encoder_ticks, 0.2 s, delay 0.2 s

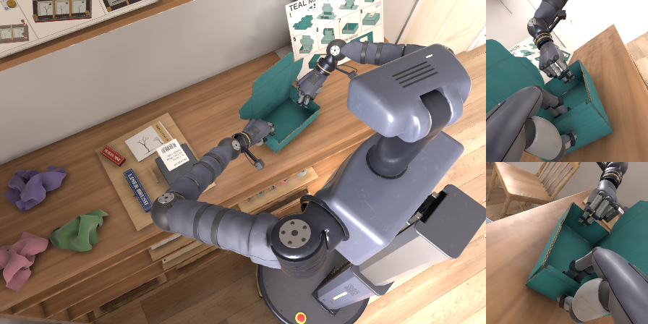R joints 24 67 -44 96 109 -61 -79, 420 -306 40, 1 8 -100, 9 99 8, 3, tips 14 37 123, 24 55 125, 5 56 124, -10 43 56, -22 42 51. L joints 70 26 -109 95 123 -10 -59, 426 -89 49, 2 -39 -92, -6 92 -39, 7, tips 15 -38 122, 23 -59 124, 7 -61 124, -10 -43 56, -22 -42 51. Torso joints 774. Base. Camera 20 421 1171, 32 -31 -90, -71 -70 -1
2326,2809,1544,3139,3283,1356,1149,3,14,37,123,24,55,125,5,56,124,-10,43,56,-22,42,51,2841,2341,810,3130,3444,1934,1373,7,15,-38,122,23,-59,124,7,-61,124,-10,-43,56,-22,-42,51,774,0,0,2048

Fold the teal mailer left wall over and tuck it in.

2324,2799,1539,3120,3282,1352,1139,0,19,61,112,20,42,119,5,44,118,-11,43,56,-22,42,51,2867,2325,779,3126,3441,1948,1399,0,16,-53,117,21,-42,117,5,-46,116,-10,-43,56,-22,-42,51,774,0,0,2048
